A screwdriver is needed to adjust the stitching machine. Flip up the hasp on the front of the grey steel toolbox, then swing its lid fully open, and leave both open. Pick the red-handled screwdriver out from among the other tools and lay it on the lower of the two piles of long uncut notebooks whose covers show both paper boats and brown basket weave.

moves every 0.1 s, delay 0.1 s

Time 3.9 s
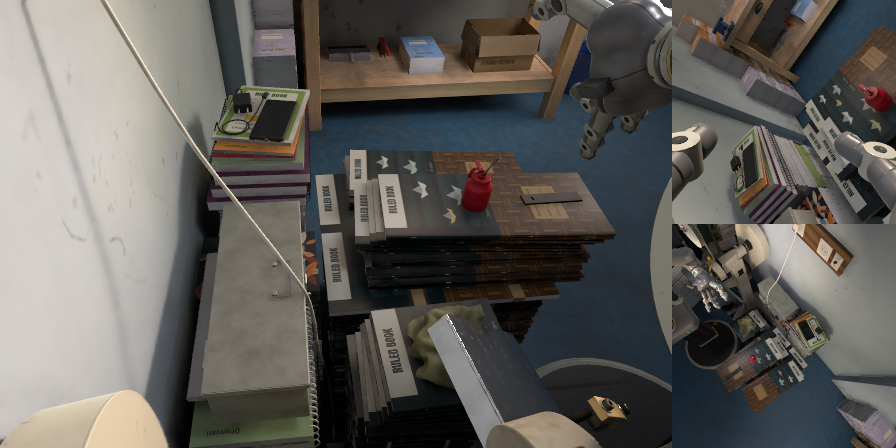C544 R574560390491543590552579467091t500435676i530623658m500550678r470623658e655472355

R497499502487510524500t500510500m500488500
R496501502486510523500t500510500m500488500
R495503501486511522500t500510500m500489500
R494504501485511522500t500512500m500495500
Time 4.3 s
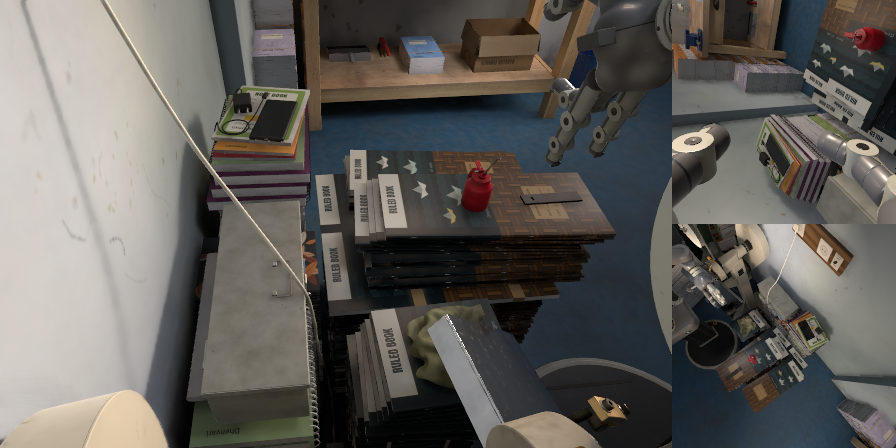C544 R572560391486556581514582445066t500446676i530623658m500536678r470623658e664471355

R493505500485511522500t500512500m500496500
R493506499485512522500t500512500
R492508498484512521500t500512500m500499500
R490509497483512520500t500501500m500498500
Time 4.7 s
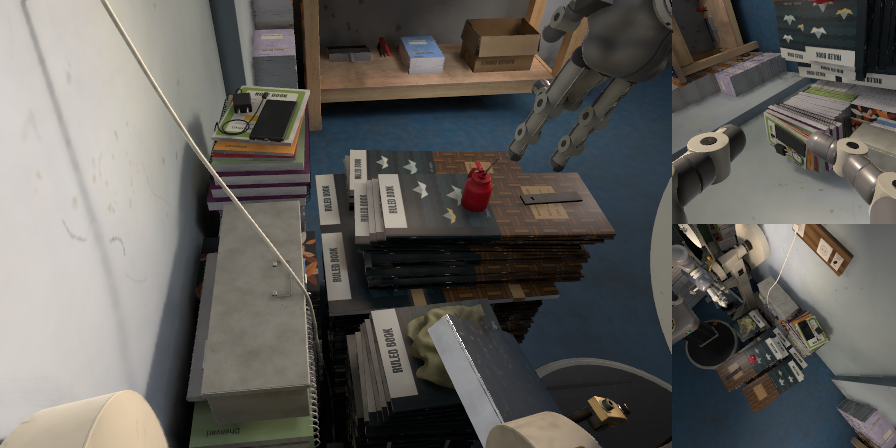C544 R569562391480566572480569431049t500457676i530623658m500529678r470623658e670470355

R490509496482512520500t500506499i500499500m500488497r500499500
R490509495482513519500t500504500i500501499m500501500r500501499
R489510494482513518500t500505500i500502498m500503500r500502498
R488511493481513518500t500501500m500504501
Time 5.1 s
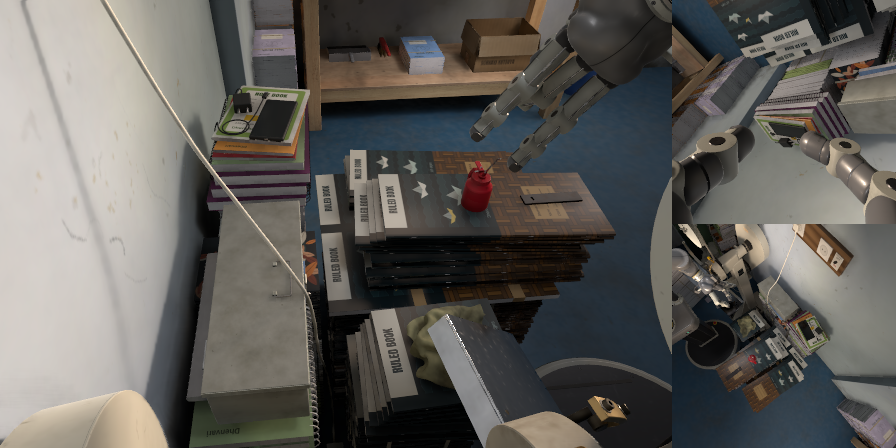C544 R564567388470576557444534424034t500465676i530620661m500522677r470621661e674470355

R488511492481513517500t500502500i500505496m500503501r500505496
R487511491480513517500t500502500
R486511491480513516500i500503497m500501500r500503497
R486511491480514515500
